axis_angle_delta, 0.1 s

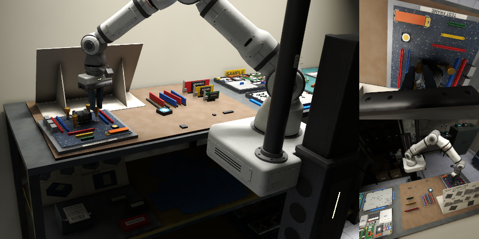R 485 461 951, 0 0 -100, -31 95 0, 18. Base. Camera -696 832 1430, 78 -48 -39, -50 -86 6

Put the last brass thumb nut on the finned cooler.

position: -0.1 0.0 -0.2; gripper: 1.4
base: 0.0 0.0 0.0
